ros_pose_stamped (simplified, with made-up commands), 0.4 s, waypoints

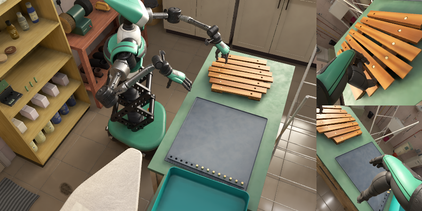R 348 -398 270, 0 0 -100, 100 0 0, 96, tips 15 -12 123, 21 106 124, 4 106 125, -12 107 122, -28 104 102. L 642 41 64, -4 2 -100, -82 57 5, 29, tips 15 -19 125, 13 -83 126, 6 -44 74, -10 -41 66, -22 -39 60. Base. Camera 354 -1498 1449, -7 63 -77, 100 4 -6
right_pose: {position: {x: 0.3475, y: -0.3977, z: 0.2702}, orientation: {x: -0.707, y: -0.707, z: 0.001, w: 0.001}}
right_gripper: {position: 0.0960}
right_thumb: {thumb_x: 0.0150, thumb_y: -0.0122, thumb_z: 0.1230}
right_index: {index_x: 0.0211, index_y: 0.1057, index_z: 0.1242}
right_middle: {middle_x: 0.0040, middle_y: 0.1063, middle_z: 0.1253}
right_ring: {ring_x: -0.0125, ring_y: 0.1067, ring_z: 0.1216}
right_little: {little_x: -0.0281, little_y: 0.1044, little_z: 0.1022}
left_pose: {position: {x: 0.6421, y: 0.0408, z: 0.0636}, orientation: {x: 0.463, y: -0.886, z: -0.019, w: 0.013}}
left_gripper: {position: 0.0293}
left_thumb: {thumb_x: 0.0151, thumb_y: -0.0192, thumb_z: 0.1245}
left_index: {index_x: 0.0133, index_y: -0.0831, index_z: 0.1265}
left_middle: {middle_x: 0.0063, middle_y: -0.0439, middle_z: 0.0740}
left_ring: {ring_x: -0.0095, ring_y: -0.0406, ring_z: 0.0663}
left_little: {little_x: -0.0215, little_y: -0.0391, little_z: 0.0595}
base: {forward: 0.0000, left: 0.0000, turn_left: 0.000}

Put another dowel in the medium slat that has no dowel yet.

right_pose: {position: {x: 0.3461, y: -0.3986, z: 0.2712}, orientation: {x: -0.707, y: -0.707, z: 0.000, w: 0.001}}
right_thumb: {thumb_x: 0.0149, thumb_y: -0.0120, thumb_z: 0.1231}
right_index: {index_x: 0.0211, index_y: 0.1056, index_z: 0.1243}
right_middle: {middle_x: 0.0039, middle_y: 0.1063, middle_z: 0.1253}
right_ring: {ring_x: -0.0126, ring_y: 0.1067, ring_z: 0.1216}
right_little: {little_x: -0.0282, little_y: 0.1043, little_z: 0.1022}
left_pose: {position: {x: 0.6443, y: 0.0349, z: 0.0856}, orientation: {x: 0.467, y: -0.884, z: 0.004, w: 0.002}}
left_gripper: {position: 0.0255}
left_thumb: {thumb_x: 0.0149, thumb_y: -0.0195, thumb_z: 0.1245}
left_index: {index_x: 0.0153, index_y: -0.0751, index_z: 0.1252}
left_middle: {middle_x: 0.0062, middle_y: -0.0439, middle_z: 0.0742}
left_ring: {ring_x: -0.0095, ring_y: -0.0406, ring_z: 0.0664}
left_little: {little_x: -0.0213, little_y: -0.0393, little_z: 0.0588}
base: {forward: -0.0002, left: -0.0003, turn_left: -0.001}
